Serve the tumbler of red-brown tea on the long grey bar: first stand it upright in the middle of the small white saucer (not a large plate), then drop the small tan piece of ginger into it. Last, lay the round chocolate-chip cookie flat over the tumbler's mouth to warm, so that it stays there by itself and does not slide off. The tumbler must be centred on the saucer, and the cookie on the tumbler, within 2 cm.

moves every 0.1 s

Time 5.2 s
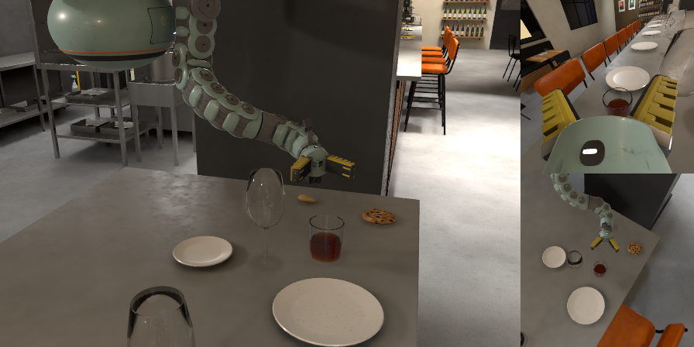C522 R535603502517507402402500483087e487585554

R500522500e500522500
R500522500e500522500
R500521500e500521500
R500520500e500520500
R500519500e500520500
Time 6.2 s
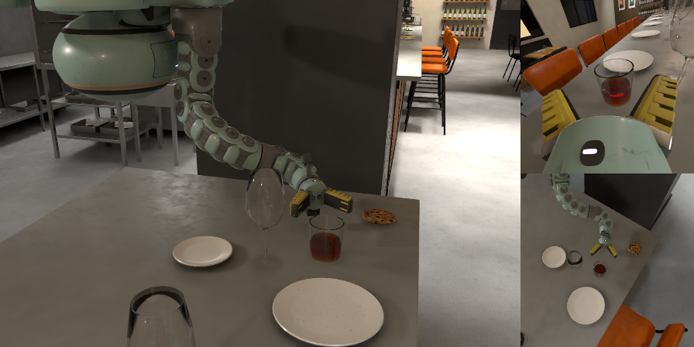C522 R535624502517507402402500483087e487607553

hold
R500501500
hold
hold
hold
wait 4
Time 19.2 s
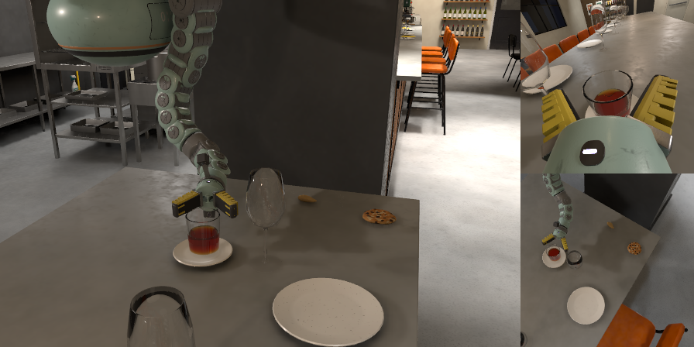C522 R467621495494508400400500506087e445598575

R512477515505496500500e500493523
R512475516505496500500e503492526
R507484509e508496519
Re509500511
R501500500500499500495e509501508
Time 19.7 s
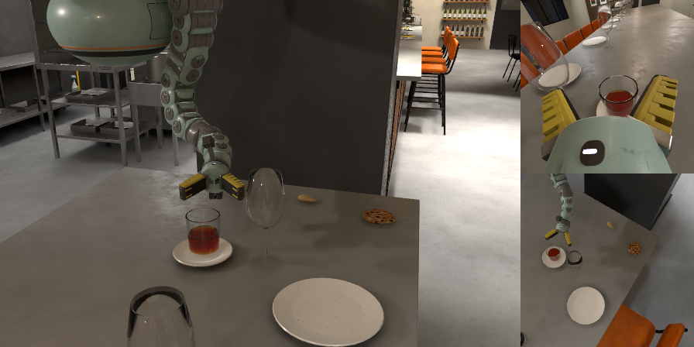C522 R471613500498513401400500502087e448596585

R514501505505495500500e515499512
R528502512511491501500
R537501515514488501500
R528499510510491500500e519493511
R514499505504495500500e517495508
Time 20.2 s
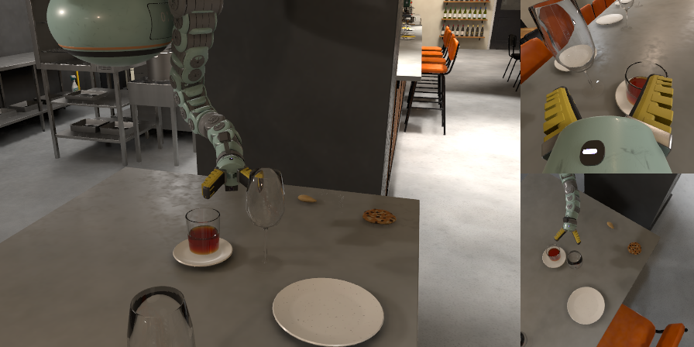C522 R484614505511529405401500488082e458594591

R503500501e515497507
Re514497506
Re512498504
R506500503503498500495e503498501
R522501508508493502500e493498495
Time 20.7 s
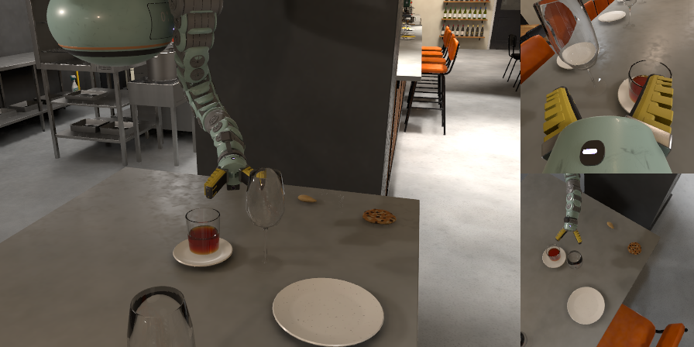C522 R486614506514532406401500486082e464593594

R536502513513488503500e488498488
R545502518517485504500e491498480
R553504523520483506493
R557505530522481508490e507496466
R554508537523480510500e514494466
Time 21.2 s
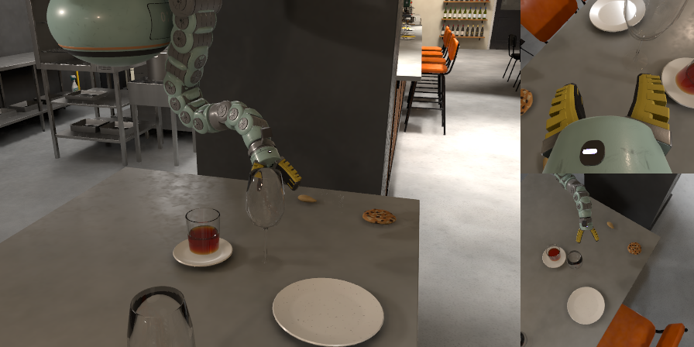C522 R509615516532559425408499461069e462591583

R546509544523480512493e518493470
R536512551522480514500e520493476
R527515557521481515491
R517518560520482516500
R512518559518484516493
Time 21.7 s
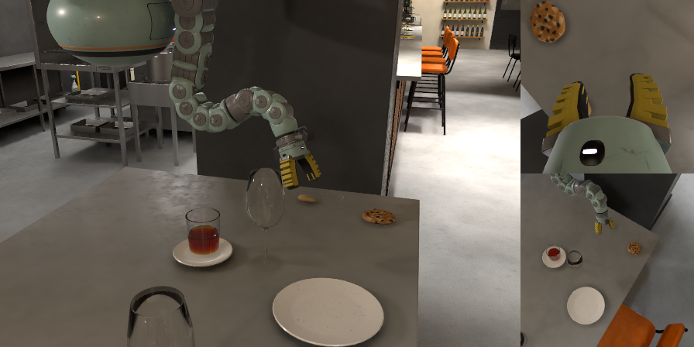C522 R527623546531590469430499428056e472588574

R508517554514486515500
R505514545511488513496
R504510533509491510500
R503505521506495506500
R501503510
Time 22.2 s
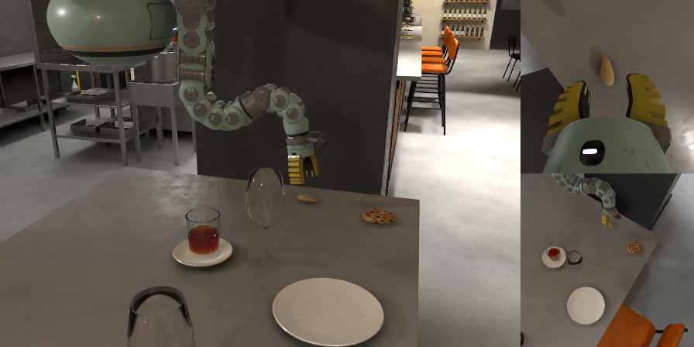C522 R530628565518598488443500418051e481587577

hold
R500500499500500501500
hold
R500500499500500500500
hold
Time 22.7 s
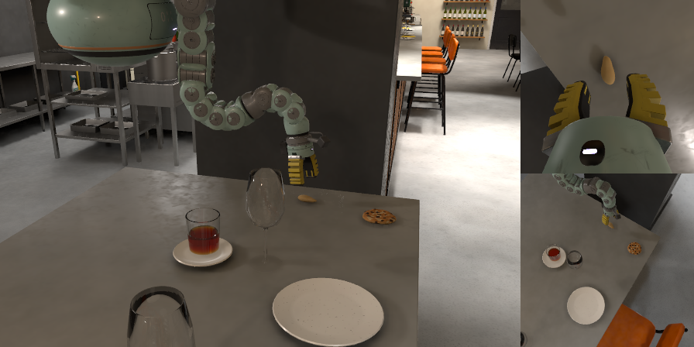C522 R530628565517598488443500418051e482587577

hold
R500500499
hold
hold
hold
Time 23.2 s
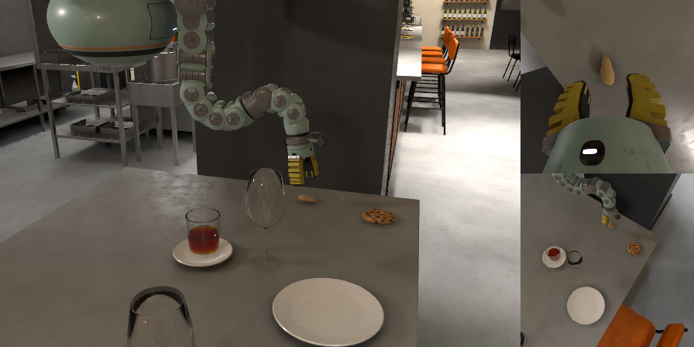C522 R530628564517598488443500418051e482587577

R501509499e500503503
R502518497e499506503
R502524497500499500500
R503524498
R502522499e498506492
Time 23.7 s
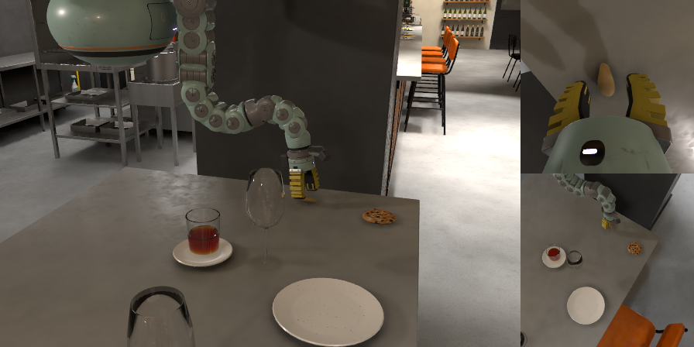C522 R531638563517598488444500417051e482590577

R502517499
R501510499
hold
hold
R499500500500500500468
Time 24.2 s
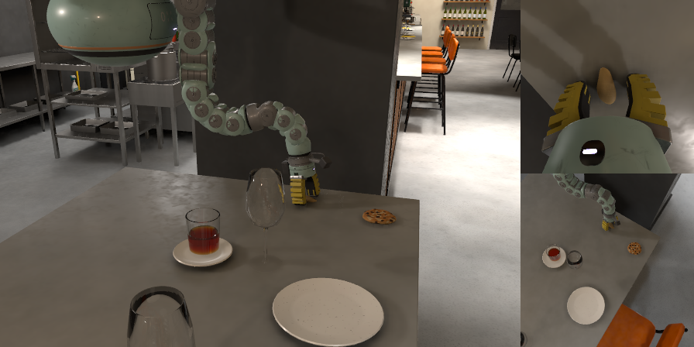C522 R531642563517598488444500417051e482591575

hold
hold
hold
hold
hold
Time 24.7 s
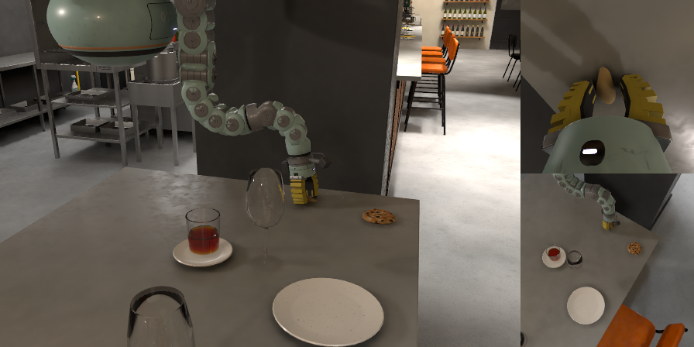C522 R531642563517598488444500417037e481591575

hold
hold
hold
hold
hold
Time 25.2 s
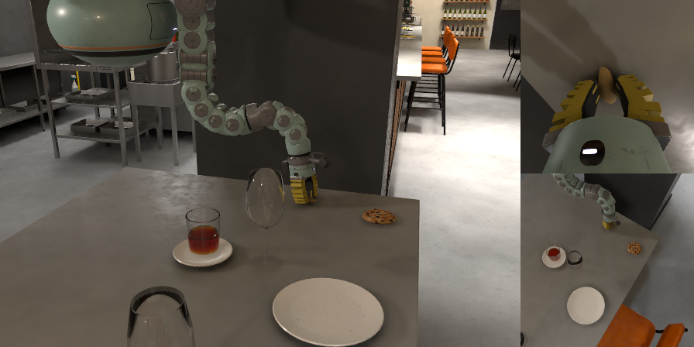C522 R531642563517598488444500417025e481591575

R500500500500500500495
hold
hold
hold
hold
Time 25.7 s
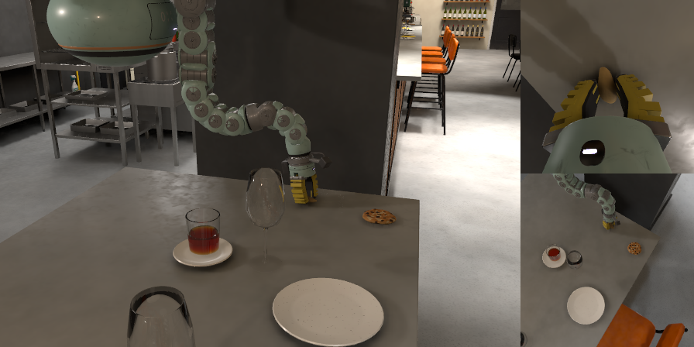C522 R531642563517598488444500417024e481591575

R497493496
R493483492e493495490
R489474485499501499500e489491481
R487470479498504498500e486489476
R486470470496510495500e481488474
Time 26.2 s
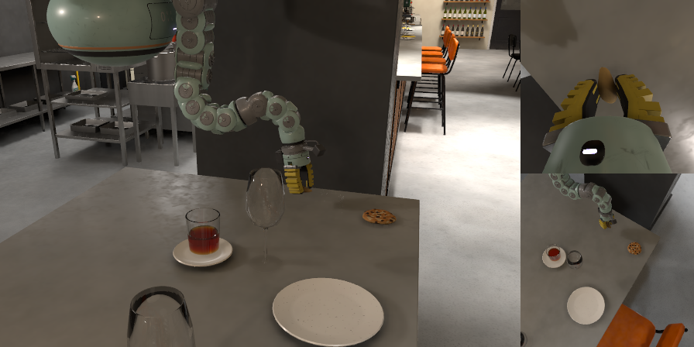C522 R526630556520597486441500420024e477588569

R485473464494515492500e477488475
R485477460491519491500e477490483
R486480459489520490500
R484482458488521490500
R483482459487521491500
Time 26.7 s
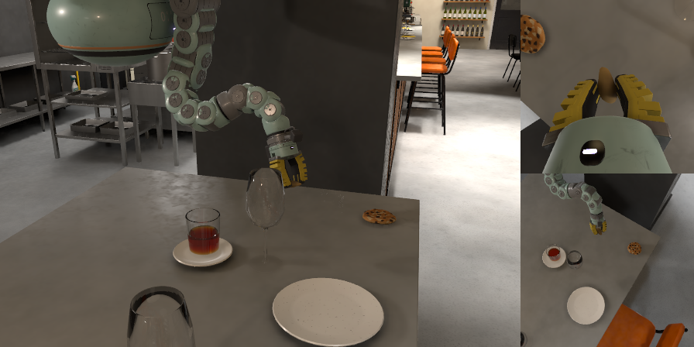C522 R519620537526590464419500441024e466584562

R480483460486521492500e486501504
R476485460485520493500e485502505
R470487461484519494500e481502504
R466488462483518495500e479501503
R462491464483517495500e477502506
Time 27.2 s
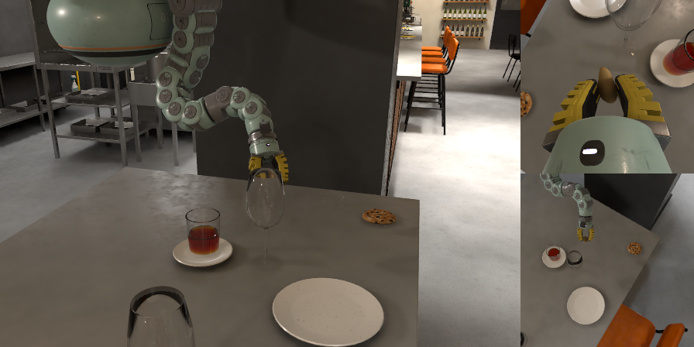C522 R503612515517571431403500476024e457584563

R459494467483516496500
R457496469484514498500
R455498471484513499500
R455497472484513499500
R456497473484512500500
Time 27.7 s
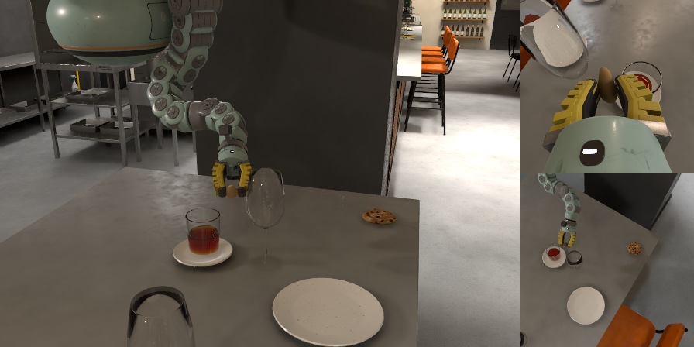C522 R480610499499547412400500501024e446586567

R460498475485512501500e491508504
R466499479487510501500e496509503
R475504485491507501500
R485507490495505500500
R493507496498503500500
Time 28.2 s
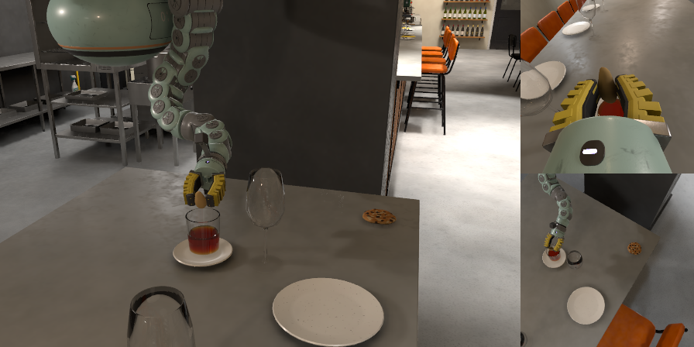C522 R466611491486532406401500514024e443589568

R499502499
hold
hold
R500504499
R500508499
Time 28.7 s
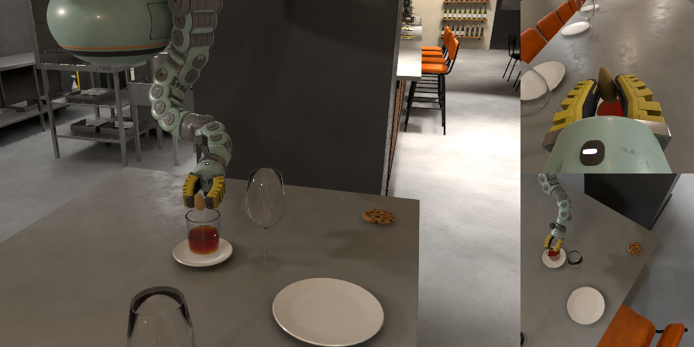C522 R466612490486531406401500515024e443590568

R500509500
R500508500499500500517
R501505500
hold
hold
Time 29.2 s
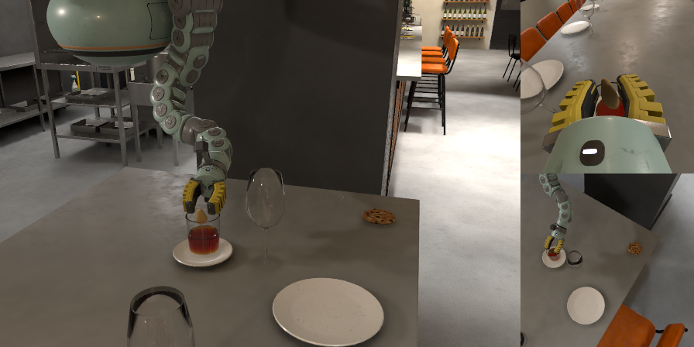C522 R466615490486530406401500515034e444592568

hold
hold
hold
hold
hold
